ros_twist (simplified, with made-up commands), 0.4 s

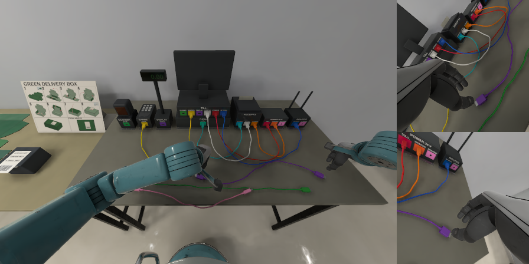R 407 -495 84, -3 -3 -100, 75 -67 0, 26, tips 15 26 124, 22 67 126, 4 67 125. L 394 -12 83, 1 4 -100, -93 36 0, 26, tips 15 -26 124, 21 -67 125, 4 -67 125. Base. Head 0 46. Camera 147 0 520, 70 0 -72, 0 -100 0

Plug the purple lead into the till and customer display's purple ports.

right_twist: {linear: {x: 0.000, y: -0.003, z: -0.077}, angular: {x: 0.00, y: 0.00, z: 0.09}}
right_gripper: {position: 0.030}
right_thumb: {thumb_x: -0.002, thumb_y: -0.005, thumb_z: 0.000}
right_index: {index_x: 0.000, index_y: 0.004, index_z: 0.000}
right_middle: {middle_x: 0.000, middle_y: 0.005, middle_z: 0.000}
left_twist: {linear: {x: -0.002, y: 0.002, z: -0.075}, angular: {x: 0.00, y: 0.00, z: 0.00}}
left_gripper: {position: 0.029}
left_thumb: {thumb_x: 0.000, thumb_y: 0.005, thumb_z: 0.000}
left_index: {index_x: 0.000, index_y: -0.005, index_z: 0.000}
left_middle: {middle_x: 0.000, middle_y: -0.003, middle_z: 0.000}
cmd_vel: {linear: {x: -0.001, y: 0.000}, angular: {z: 0.000}}
head: {pan: 0.00, tilt: 0.00}
